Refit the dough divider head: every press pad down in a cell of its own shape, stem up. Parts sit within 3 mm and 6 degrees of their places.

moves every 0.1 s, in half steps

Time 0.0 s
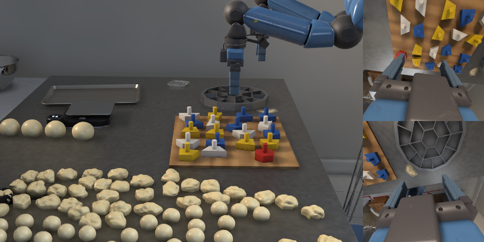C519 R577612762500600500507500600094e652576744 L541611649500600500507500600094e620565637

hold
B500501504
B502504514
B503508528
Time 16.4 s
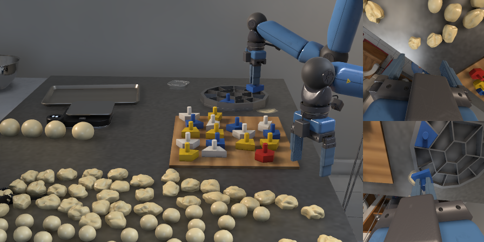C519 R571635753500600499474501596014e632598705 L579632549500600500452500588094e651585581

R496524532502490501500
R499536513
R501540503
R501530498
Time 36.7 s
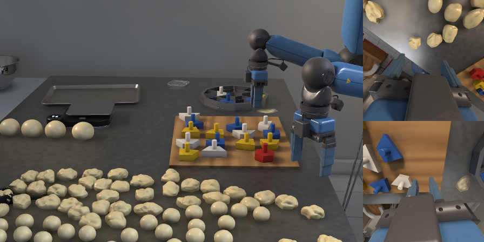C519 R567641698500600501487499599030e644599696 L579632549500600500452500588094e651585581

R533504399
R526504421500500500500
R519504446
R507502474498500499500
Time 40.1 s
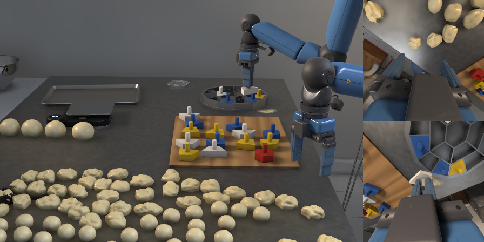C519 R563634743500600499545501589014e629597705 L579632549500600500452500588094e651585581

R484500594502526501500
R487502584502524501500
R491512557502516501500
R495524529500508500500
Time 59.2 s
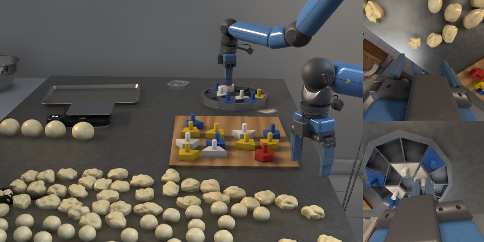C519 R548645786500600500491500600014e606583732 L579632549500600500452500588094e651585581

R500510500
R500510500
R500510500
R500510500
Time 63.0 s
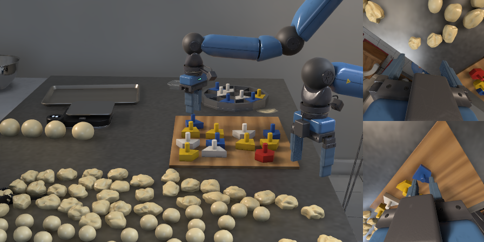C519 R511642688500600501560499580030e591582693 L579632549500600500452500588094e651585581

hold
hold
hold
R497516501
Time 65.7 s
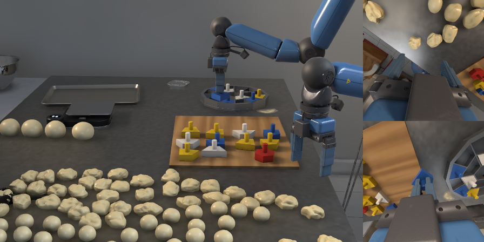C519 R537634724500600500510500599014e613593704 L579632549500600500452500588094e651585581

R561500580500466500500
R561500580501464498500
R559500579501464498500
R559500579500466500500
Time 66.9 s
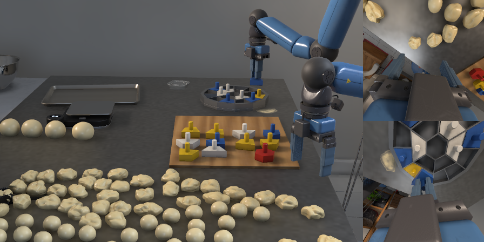C519 R576634776500600500437500578014e627595717 L579632549500600500452500588094e651585581

R517524523502488501500
R507536508
R501540503
R500530500
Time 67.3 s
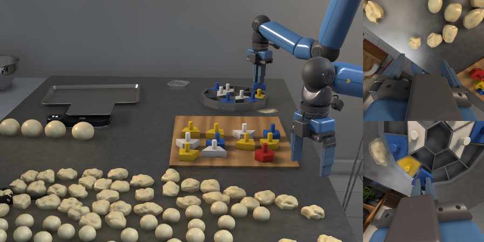C519 R579642779500600500433500574014e628595717 L579632549500600500452500588094e651585581

R500514500
R500502500500500500500
hold
hold
hold
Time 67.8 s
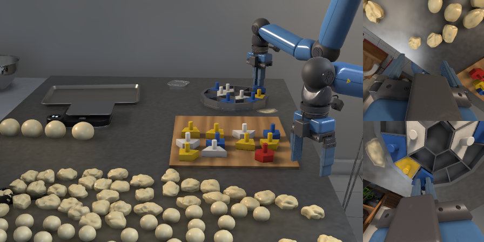C519 R579643779500600500433500574014e628595717 L579632549500600500452500588094e651585581

R500502500
R499504497
R499506497
R499508497
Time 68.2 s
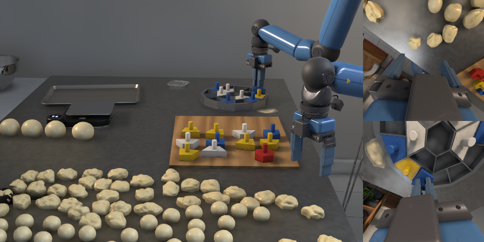C519 R578645779500600500433500574014e628595717 L579632549500600500452500588094e651585581

R501510498
R500510500
R500510500
R500510500
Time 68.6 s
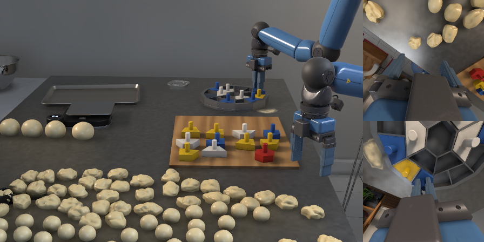C519 R578647779500600500433500574014e628595716 L579632549500600500452500588094e651585581

R500510500
R500510500
R500510500500498500516
R500508500
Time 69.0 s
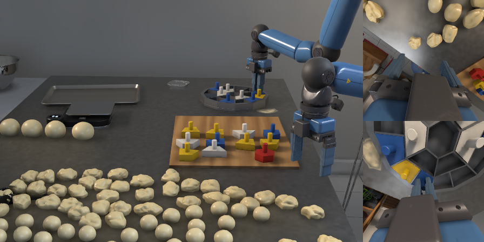C519 R578650779500600500433500574016e628595716 L579632549500600500452500588094e651585581

R500504500500500500500
hold
hold
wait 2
R500470500
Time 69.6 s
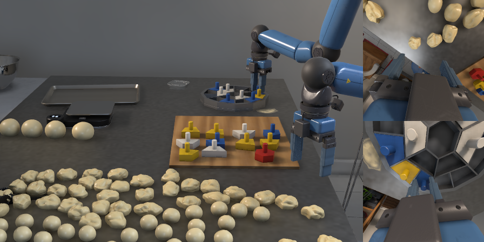C519 R578649779500600500433500574030e628595716 L579632549500600500452500588094e651585581

R500442496
R494450474500502500500
R489472446500504500500
R483488420500504500500
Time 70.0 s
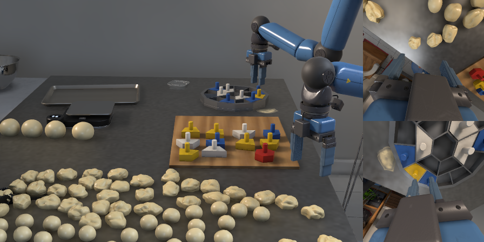C519 R576640771500600501434499575030e629596713 L579632549500600500452500588094e651585581

R479496403500506500500
R478502396498506499500
R476502395498506499500
R475502397500506500500
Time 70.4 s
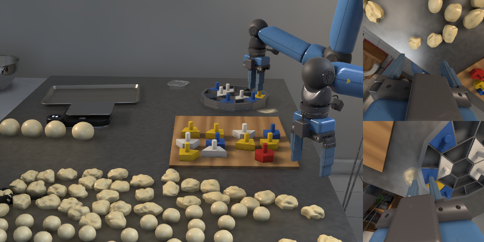C519 R571640747500600501438500578030e634598703 L579632548500600500452500588094e651585581

R477502398499506502500
R477502398497506501500
R476502395498508499500
R476502395500508500500
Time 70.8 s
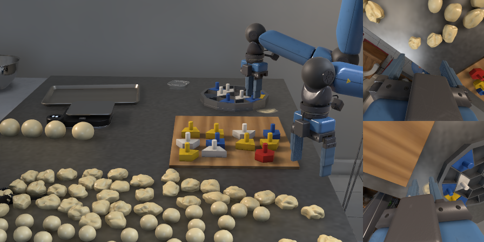C519 R566640724501600501442500582030e639599698 L579632549500600500452500588094e651585581

R478502396499506502500
R475502397497506501500
R475502397497506501500
R476502395497506501500
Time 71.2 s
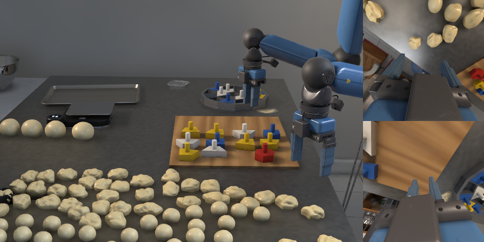C519 R561641701500600501446499584030e640599696 L579632549500600500452500588094e651585581

R476502395498506499500
R473502396500506500500
R473502396499506502500
R474502394497506501500
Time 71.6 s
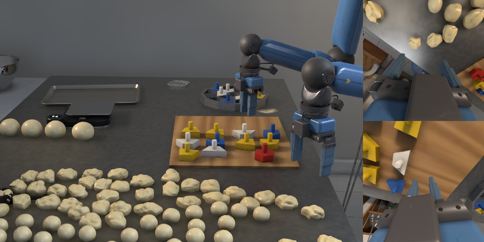C519 R556642678500600501450499586030e634599694 L579632549500600500452500588094e651585581

R476502400497506501500
R480500420497506501500
R486500447
R492500473
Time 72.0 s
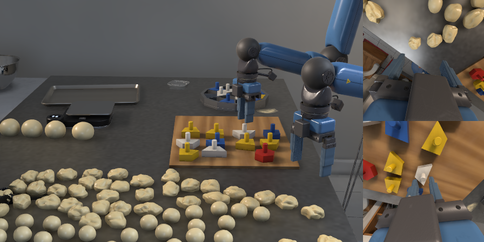C519 R553642663500600500453500588030e627597690 L579632548500600500452500588094e651585581

R498500492500500500500
hold
hold
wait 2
R499500502
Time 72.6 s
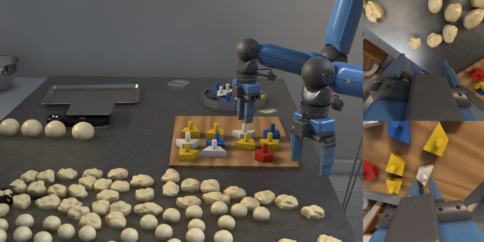C519 R552642663500600500453500588030e627597689 L579632549500600500452500588094e651585581

hold
hold
hold
R499516502
R499534502
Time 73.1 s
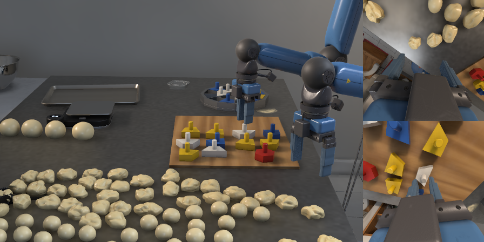C519 R552643663500600500453500588030e627597689 L579632549500600500452500588094e651585581

R499536502
R499526502498500499477
R500516500
hold
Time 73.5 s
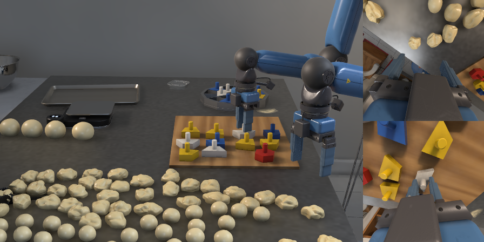C519 R552650663501600500453501588030e627597690 L579632549500600500452500588094e651585581

R500502500
hold
hold
hold
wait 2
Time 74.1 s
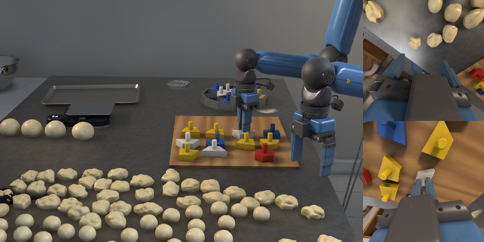C519 R552650663500600500453501588014e627597690 L579632549500600500452500588094e651585581

R500472500
R502442501
R503432511500502500500
R503438527500504500500
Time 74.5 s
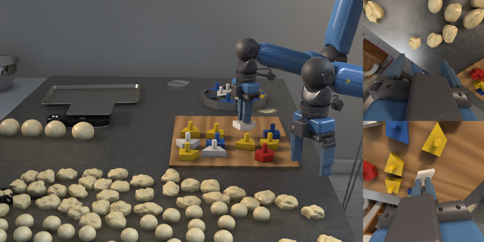C519 R552640664500600499453501588014e626597690 L579632549500600500452500588094e651585581

R504458559500508500500
R507480591500512500500
R508492605500514500500
R508498608503514499500
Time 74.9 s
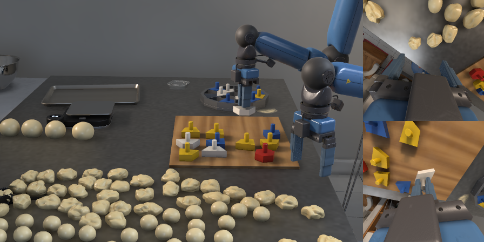C519 R553634681500600499461501592014e629598694 L579632549500600500452500588094e651585581

R510500609503514499500
R509500606502514501500
R508500608502514501500
R508502608503514499500
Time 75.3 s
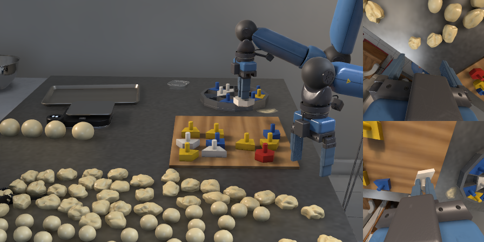C519 R555634705500600499471501596014e632598697 L579632549500600500452500588094e651585581

R508502608501514498500
R507500610500514500500
R507500610502514501500
R508500608503516499500
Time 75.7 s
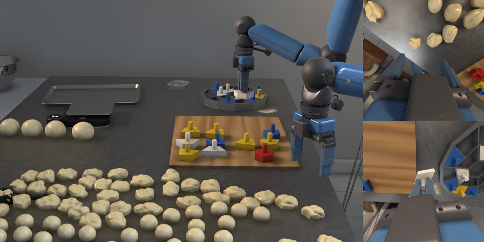C519 R557634729500600499481501598014e629598702 L579632549500600500452500588094e651585581

R508498608503516499500
R508500608502514501500
R508500608502514501500
R507500610501514498500
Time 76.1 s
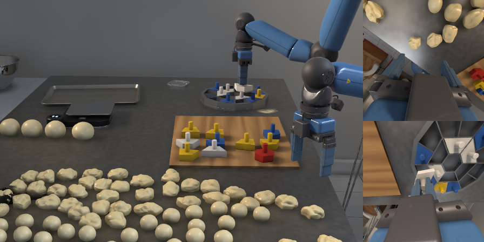C519 R559634753500600499493501600014e623596710 L579632549500600500452500588094e651585581

R506500609501514498500
R507498607502514501500
R508498601502514501500
R508502589502512501500
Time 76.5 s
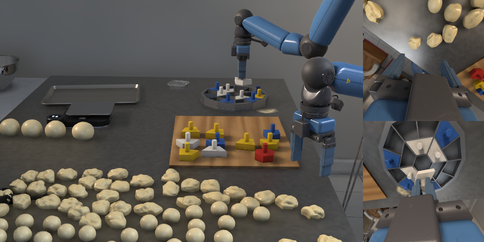C519 R561634776500600499503501600014e617591722 L579632549500600500452500588094e651585581

R504512562502508501500
R502524533
R500536512
R499540502
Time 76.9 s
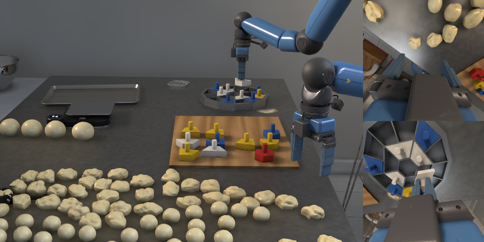C519 R562639786500600500507500600014e616589727 L579632549500600500452500588094e651585581

R501528498
R501512498
hold
R500500500
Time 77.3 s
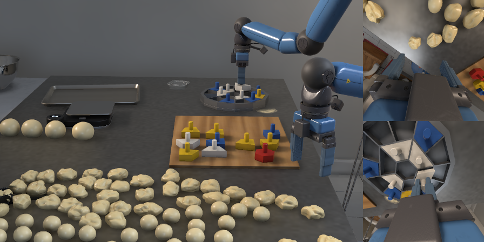C519 R562644786500600500507500600014e616589727 L579632549500600500452500588094e651585581

hold
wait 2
R500502500
R498506499500502500500
R498510499
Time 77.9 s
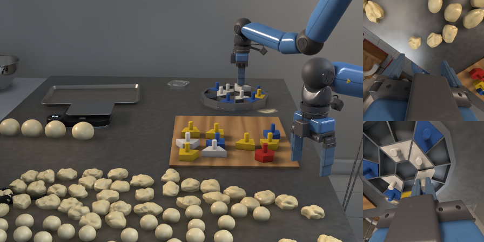C519 R561645786500600500508500600014e616589727 L579632549500600500452500588094e651585581

R500510500
R503510499
R501510498
R500510500
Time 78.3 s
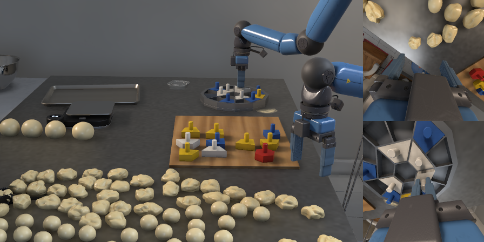C519 R561647785500600500508500600014e616589727 L579632549500600500452500588094e651585581

R500510500
R500510500
R500510500500500500516
R500508500
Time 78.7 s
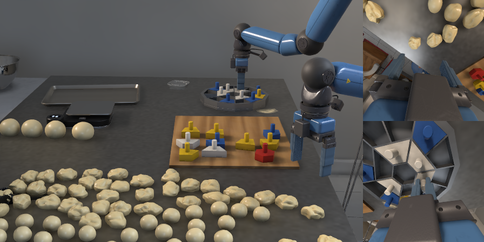C519 R561650785500600500508500600014e616589727 L579632549500600500452500588094e651585581

hold
hold
hold
hold
R500470500
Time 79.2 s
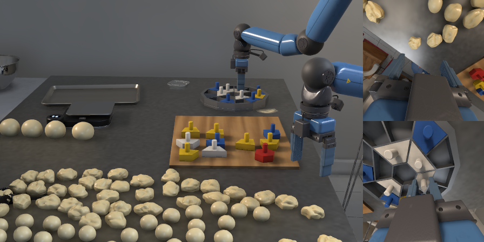C519 R561650785500600500508500600030e616589727 L579632549500600500452500588094e651585581

R500444496
R494452474
R488474448
R480488425
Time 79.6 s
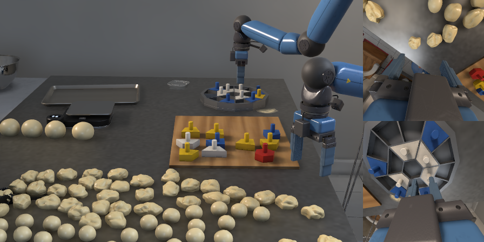C519 R560640780499600500508500600030e617590724 L579632549500600500452500588094e651585581

R474498407
R473502400
R475502401
R475502401
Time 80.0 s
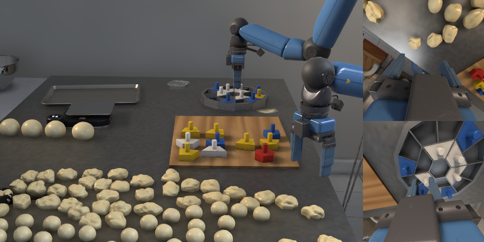C519 R554640758500600501508500600030e619594713 L579632549500600500452500588094e651585581

R473502400498500499500
R473500400
R473500400
R475502401
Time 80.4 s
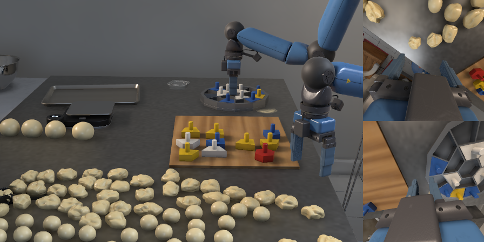C519 R548641736500600500508500600030e621596706 L579632549500600500452500588094e651585581

R475502401
R472502402
R472502402
R472500402
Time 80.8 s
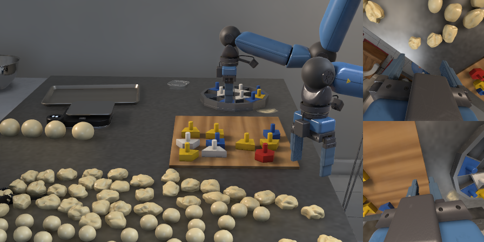C519 R543641714500600500508500600030e620596700 L579632549500600500452500588094e651585581

R473500400
R473500400
R475502401
R475502401
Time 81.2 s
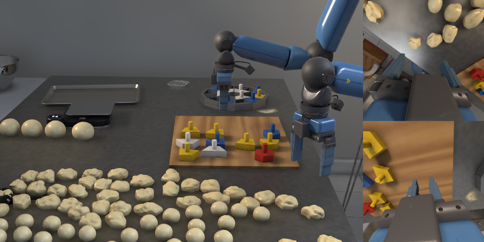C519 R537641692500600500508500600030e616595695 L579632549500600500452500588094e651585581

R475500401
R472500402
R475502406
R482500426
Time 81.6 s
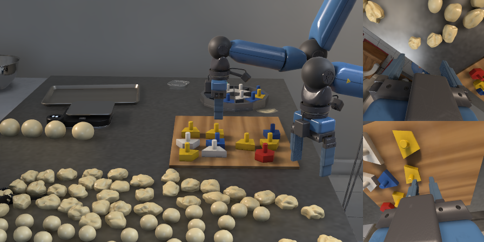C519 R531642670500600500508500600030e608591688 L579632549500600500452500588094e651585581

R488500452
R494500478
R498500495
R500498500
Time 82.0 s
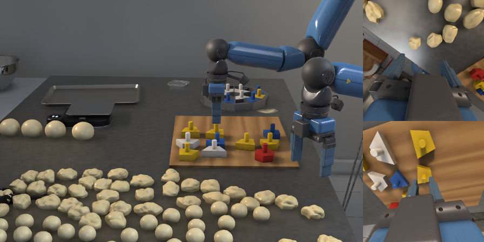C519 R529642663500600500508500600030e606590685 L579632549500600500452500588094e651585581

hold
R500502500
R500516500
R499528502
